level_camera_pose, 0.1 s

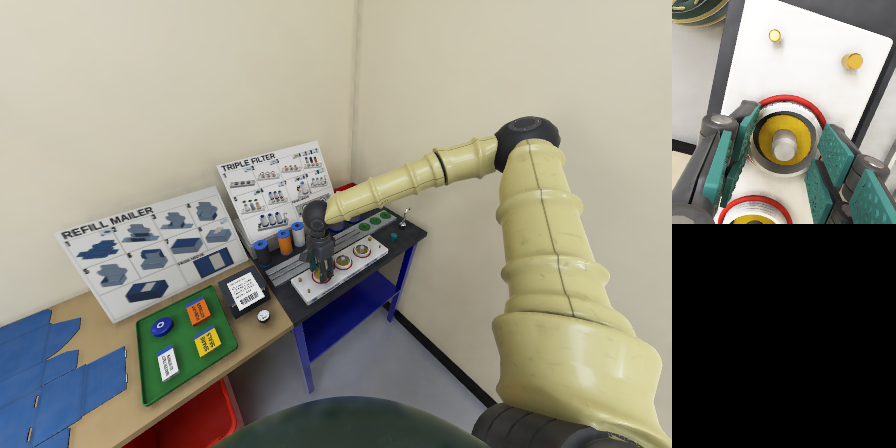R -49 602 496, 0 100 0, -61 0 79, 48. Base. Head -16 39. Camera 1464, 0 63 78, 100 0 0
R488650374500600500439500579048 B500500500 E500500

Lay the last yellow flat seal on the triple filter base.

R488650374500600500439500579054
